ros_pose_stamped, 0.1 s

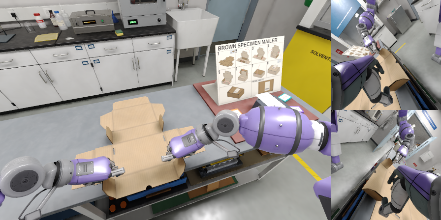R 361 -132 65, 19 16 -97, -2 99 16, 26, tips 15 18 106, 16 76 107, 6 43 74, -10 40 66. L 361 97 64, 18 -16 -97, 3 99 -16, 26, tips 15 -19 105, 16 -77 107, 6 -44 74, -10 -40 66. Base. Head -17 46. Camera 137 -24 562, 67 -21 -71, -30 -96 0
right_pose: {position: {x: 0.3611, y: -0.1319, z: 0.0646}, orientation: {x: -0.003, y: 0.992, z: 0.080, w: 0.097}}
right_gripper: {position: 0.0265}
right_thumb: {thumb_x: 0.0149, thumb_y: 0.0183, thumb_z: 0.1057}
right_index: {index_x: 0.0162, index_y: 0.0765, index_z: 0.1073}
right_middle: {middle_x: 0.0058, middle_y: 0.0432, middle_z: 0.0739}
right_ring: {ring_x: -0.0098, ring_y: 0.0403, ring_z: 0.0664}
left_pose: {position: {x: 0.3612, y: 0.0967, z: 0.0644}, orientation: {x: 0.007, y: 0.992, z: -0.081, w: 0.093}}
left_gripper: {position: 0.0257}
left_thumb: {thumb_x: 0.0151, thumb_y: -0.0195, thumb_z: 0.1053}
left_index: {index_x: 0.0162, index_y: -0.0766, index_z: 0.1074}
left_middle: {middle_x: 0.0060, middle_y: -0.0439, middle_z: 0.0738}
left_ring: {ring_x: -0.0101, ring_y: -0.0403, ring_z: 0.0659}
base: {forward: 0.0000, left: 0.0000, turn_left: 0.000}
head: {pan: -0.301, tilt: 0.800}

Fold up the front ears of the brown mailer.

right_pose: {position: {x: 0.3611, y: -0.0990, z: 0.0499}, orientation: {x: -0.007, y: 0.988, z: 0.128, w: 0.088}}
right_gripper: {position: 0.0254}
right_thumb: {thumb_x: 0.0155, thumb_y: 0.0197, thumb_z: 0.1051}
right_middle: {middle_x: 0.0058, middle_y: 0.0432, middle_z: 0.0738}
right_ring: {ring_x: -0.0098, ring_y: 0.0395, ring_z: 0.0659}
left_pose: {position: {x: 0.3619, y: 0.0645, z: 0.0497}, orientation: {x: 0.010, y: 0.988, z: -0.129, w: 0.087}}
left_thumb: {thumb_x: 0.0157, thumb_y: -0.0198, thumb_z: 0.1052}
left_index: {index_x: 0.0159, index_y: -0.0769, index_z: 0.1075}
left_middle: {middle_x: 0.0068, middle_y: -0.0439, middle_z: 0.0736}
left_ring: {ring_x: -0.0094, ring_y: -0.0403, ring_z: 0.0660}
base: {forward: 0.0001, left: 0.0000, turn_left: 0.000}
head: {pan: -0.300, tilt: 0.800}
